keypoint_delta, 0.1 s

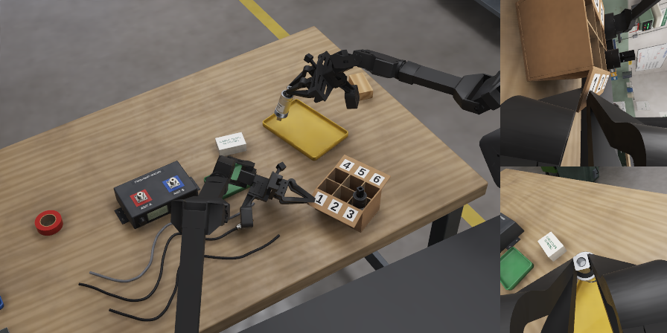R 44 1219 1422, -78 59 19, 24 0 97, 13. L 72 1297 1128, 92 28 -26, 10 -83 -54, 6. Camera 1357, -3 72 69, 100 5 0

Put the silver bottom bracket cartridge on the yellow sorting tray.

R501508500500499506498499497 L500500500499504502500496497
